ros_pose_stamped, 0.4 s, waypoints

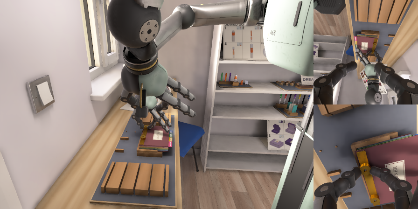R 568 -45 72, 0 1 -100, -98 20 0, 13, tips 0 -16 144, 23 97 134, 0 14 145, -23 97 134. L 522 215 272, -1 -57 -82, 100 -2 0, 30, tips 0 25 145, 23 -103 129, 0 -23 146, -23 -102 129. Base. Camera 473 642 455, 7 -92 -38, -100 -7 0
right_pose: {position: {x: 0.5682, y: -0.0451, z: 0.0722}, orientation: {x: -0.633, y: 0.774, z: 0.004, w: 0.004}}
right_gripper: {position: 0.0126}
right_thumb: {thumb_x: 0.0000, thumb_y: -0.0165, thumb_z: 0.1439}
right_index: {index_x: 0.0230, index_y: 0.0968, index_z: 0.1341}
right_middle: {middle_x: 0.0000, middle_y: 0.0138, middle_z: 0.1454}
right_ring: {ring_x: -0.0230, ring_y: 0.0968, ring_z: 0.1342}
left_pose: {position: {x: 0.5223, y: 0.2147, z: 0.2717}, orientation: {x: 0.683, y: 0.667, z: -0.215, w: 0.209}}
left_gripper: {position: 0.0300}
left_thumb: {thumb_x: 0.0000, thumb_y: 0.0247, thumb_z: 0.1450}
left_index: {index_x: 0.0230, index_y: -0.1029, index_z: 0.1288}
left_middle: {middle_x: 0.0000, middle_y: -0.0230, middle_z: 0.1462}
left_ring: {ring_x: -0.0230, ring_y: -0.1024, ring_z: 0.1293}
base: {forward: 0.0000, left: 0.0000, turn_left: 0.000}

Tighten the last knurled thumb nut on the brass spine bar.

right_pose: {position: {x: 0.5684, y: -0.0457, z: 0.0730}, orientation: {x: -0.401, y: 0.916, z: 0.002, w: 0.003}}
right_gripper: {position: 0.0021}
right_thumb: {thumb_x: 0.0000, thumb_y: -0.0179, thumb_z: 0.1442}
right_index: {index_x: 0.0230, index_y: 0.0980, index_z: 0.1336}
right_middle: {middle_x: 0.0000, middle_y: 0.0143, middle_z: 0.1449}
right_ring: {ring_x: -0.0230, ring_y: 0.0982, ring_z: 0.1333}
left_pose: {position: {x: 0.5219, y: 0.2141, z: 0.2723}, orientation: {x: 0.683, y: 0.667, z: -0.214, w: 0.207}}
left_gripper: {position: 0.0298}
left_thumb: {thumb_x: 0.0000, thumb_y: 0.0246, thumb_z: 0.1451}
left_index: {index_x: 0.0230, index_y: -0.1028, index_z: 0.1289}
left_middle: {middle_x: 0.0000, middle_y: -0.0231, middle_z: 0.1462}
left_ring: {ring_x: -0.0230, ring_y: -0.1023, ring_z: 0.1294}
base: {forward: 0.0000, left: -0.0004, turn_left: -0.001}
